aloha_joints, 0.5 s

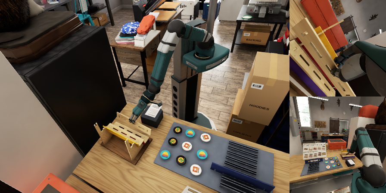R joints 81 50 102 -36 -22, 167 -670 1021, -15 -50 -85, 43 -81 40, 1, tips 16 41 123, 24 56 125, 6 56 124. Torso joints 782. Base. Camera 831 -872 1845, -67 31 -68, 52 84 -13
[1.414, 0.877, 1.772, -0.620, -0.386, 0.01, 0.016, 0.041, 0.123, 0.024, 0.056, 0.125, 0.006, 0.056, 0.124, 0.782, 0.000, 0.000, 0.000]

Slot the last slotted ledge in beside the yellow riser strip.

[1.405, 1.030, 1.505, -0.842, -0.253, 0.00, 0.017, 0.056, 0.117, 0.021, 0.048, 0.122, 0.005, 0.049, 0.121, 0.782, 0.000, 0.000, 0.000]
